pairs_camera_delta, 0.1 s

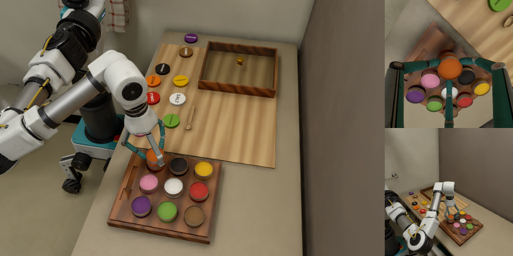R -111 81 944, 12 63 77, 99 -9 -8, 47, tips 0 -28 198, 27 17 199, -25 16 199. Base. Camera 870, -1 -63 -78

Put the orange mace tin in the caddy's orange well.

position x=-3 y=+3 z=+3 grip=-15 thumb thumb_x=+0 thumb_y=+22 thumb_z=-6 index index_x=-33 index_y=-18 index_z=-12 middle middle_x=+33 middle_y=-17 middle_z=-12 | base forward=+0 left=+0 turn_left=+0.0
